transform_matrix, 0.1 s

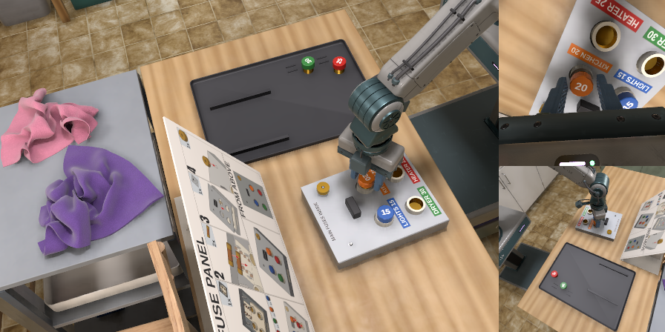R 586 289 68, 0 0 -100, -54 84 0, 41. Camera 906 787 999, -11 -55 -83, -93 34 -11
matrix: -0.840 -0.543 -0.001 0.586 -0.543 0.840 0.000 0.289 0.001 0.001 -1.000 0.068; gripper: 0.041

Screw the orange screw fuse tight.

matrix: -0.820 -0.572 -0.001 0.586 -0.572 0.820 0.000 0.289 0.001 0.000 -1.000 0.069
